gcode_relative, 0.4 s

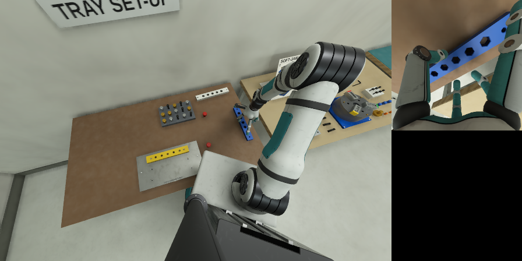R 537 6 61, 0 0 -100, 53 -85 0, 68, tips 0 -42 147, 113 -37 129, 25 35 147, -25 35 147, -113 -37 129. Base. Head 18 66. Camera 0 205 876, 39 12 -91, 30 -95 0

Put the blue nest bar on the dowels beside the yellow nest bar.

G91 G1 X-0.7 Y-0.1 Z-24.4
